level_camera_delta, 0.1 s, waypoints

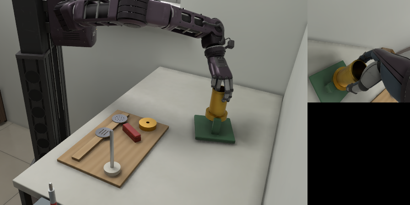R 240 421 827, 0 100 0, 30 0 -95, 62, tips 13 2 104, 20 77 106, 5 77 106, -8 34 53, -18 33 49. Base. Camera 569, 3 49 87, 100 -6 0

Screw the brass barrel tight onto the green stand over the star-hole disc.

R500501500500497500499t500500500i500500500m500500500r500500502l500500501 B500500500
